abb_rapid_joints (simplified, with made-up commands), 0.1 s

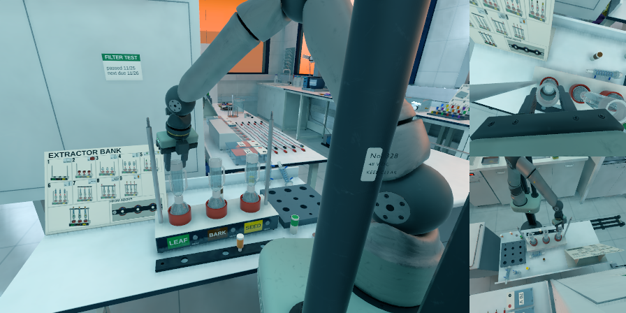R joints -38 29 21 105 -32 33 45, 391 456 276, 28 20 -94, 58 -82 -1, 41. Torso joints 567. Base. Camera -281 272 569, 93 0 -36, 0 -100 1
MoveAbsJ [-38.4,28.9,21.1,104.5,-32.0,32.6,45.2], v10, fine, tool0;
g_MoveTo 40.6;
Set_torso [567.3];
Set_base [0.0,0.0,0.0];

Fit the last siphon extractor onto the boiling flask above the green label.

MoveAbsJ [-38.7,29.1,20.7,104.9,-32.4,32.0,45.6], v40, fine, tool0;
g_MoveTo 30.2;
Set_base [0.0,0.1,0.0];
